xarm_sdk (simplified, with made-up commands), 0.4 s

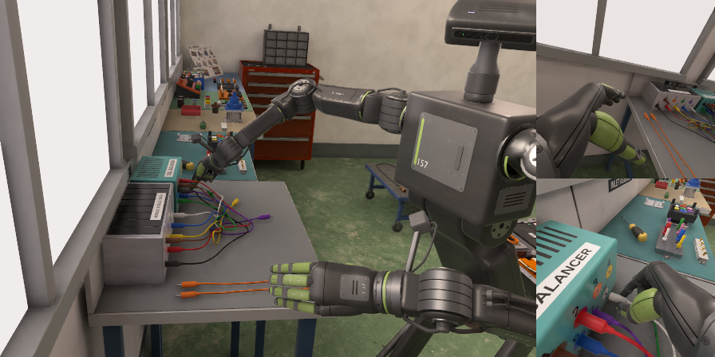R 495 -631 39, 48 -14 -86, -28 -96 0, 1, tips 16 35 124, 16 58 125, 7 45 63, -10 43 56, -22 41 51. L 525 161 191, -2 -85 -53, -96 17 -23, 96, tips 15 12 123, 21 -106 124, 4 -106 125, -13 -107 122, -28 -104 102. Base. Camera 872 685 602, -42 -83 -36, -90 42 6
right.set_servo_cartesian([494.7, -630.8, 38.6, 179.8, -30.4, -16.2])
right.set_gripper_position(12)
right.move_thumb(16.2, 35.0, 124.4)
right.move_index(15.8, 57.9, 125.2)
right.move_middle(6.7, 44.7, 63.0)
right.move_ring(-10.2, 43.3, 56.0)
right.move_little(-21.6, 41.3, 51.2)
left.set_servo_cartesian([525.5, 161.1, 191.4, -156.1, -54.5, -119.7])
left.set_gripper_position(850)
left.move_thumb(15.0, 12.0, 123.1)
left.move_index(21.1, -105.7, 124.2)
left.move_middle(4.0, -106.2, 125.3)
left.move_ring(-12.6, -106.9, 121.5)
left.move_little(-28.2, -104.4, 102.2)
base.move(0.0, 0.0, 0.0)

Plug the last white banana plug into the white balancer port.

right.set_servo_cartesian([501.9, -630.9, 39.4, 179.9, -30.6, -16.2])
right.set_gripper_position(0)
right.move_thumb(20.2, 57.1, 115.4)
right.move_index(19.8, 35.9, 115.2)
right.move_middle(6.6, 44.2, 63.2)
right.move_ring(-10.4, 42.7, 56.2)
right.move_little(-21.3, 41.8, 51.2)
left.set_servo_cartesian([526.3, 160.6, 190.9, -156.3, -54.5, -119.6])
